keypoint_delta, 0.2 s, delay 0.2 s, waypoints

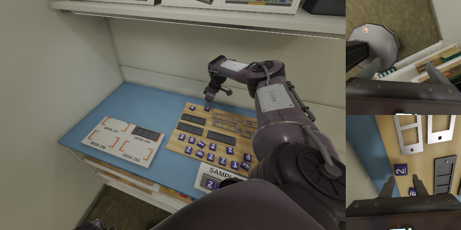R 217 583 653, -9 99 8, -46 3 -89, 43. L -208 612 3, -12 99 0, -62 -7 78, 110. Base. Head -34 46. Camera 642, 0 72 69, 100 0 0

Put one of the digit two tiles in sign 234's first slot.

R508502504500500500500500500 L501500500497499498499499500 B500500500
